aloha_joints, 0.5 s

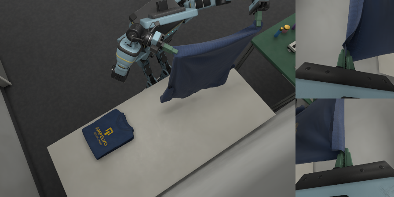R joints 145 46 -47 88 84 -88 -64, 446 -260 793, 88 41 -25, 23 9 97, 3. L joints 148 20 -67 37 -72 72 -104, 612 146 790, 66 -68 -31, -22 22 -95, 3. Torso joints 464. Base. Camera 804 -687 1623, -30 20 -93, 66 75 -5
[2.591, 0.346, -1.163, 0.653, -1.256, 1.258, -1.807, 0.02, 2.532, 0.794, -0.827, 1.534, 1.471, -1.542, -1.113, 0.02, 0.464, 0.000, 0.000, 0.000]

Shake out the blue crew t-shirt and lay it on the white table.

[2.595, 0.341, -1.165, 0.642, -1.260, 1.256, -1.810, 0.00, 2.535, 0.792, -0.827, 1.531, 1.466, -1.540, -1.113, 0.00, 0.464, 0.000, 0.000, 0.000]
